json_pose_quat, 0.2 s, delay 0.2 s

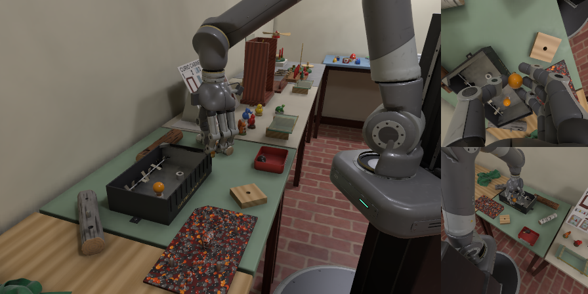R 471 -187 154, -1 0 -100, -40 92 0, 27, tips 0 -25 175, 30 16 178, 0 26 179, -30 17 178. Base. Camera 618 625 528, -18 -89 -43, -98 19 2
{"arm": {"position": [0.471, -0.187, 0.154], "rotation": [0.004, 0.204, -0.979, 0.000], "gripper": 0.027, "thumb": [0.000, -0.025, 0.175], "index": [0.030, 0.016, 0.178], "middle": [0.000, 0.026, 0.179], "ring": [-0.030, 0.017, 0.178]}, "base": [0.000, 0.000, 0.000]}

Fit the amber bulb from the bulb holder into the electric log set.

{"arm": {"position": [0.529, -0.230, 0.152], "rotation": [0.003, 0.349, -0.937, 0.003], "gripper": 0.012, "thumb": [0.000, -0.019, 0.173], "index": [0.030, 0.017, 0.178], "middle": [0.000, 0.016, 0.176], "ring": [-0.030, 0.016, 0.178]}}
